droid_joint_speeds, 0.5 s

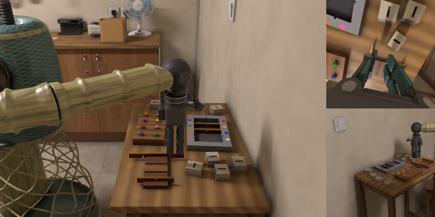R joints 103 41 82 97 100 90 -144, 782 -160 78, 1 0 -100, 32 -95 0, 28. Torso joints 504. Camera 1008 -863 571, -31 84 -45, 94 35 0

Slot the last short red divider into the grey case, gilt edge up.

[-0.01, 0.32, -0.02, 0.14, -0.05, 0.02, -0.21, 0.75, 0.001]
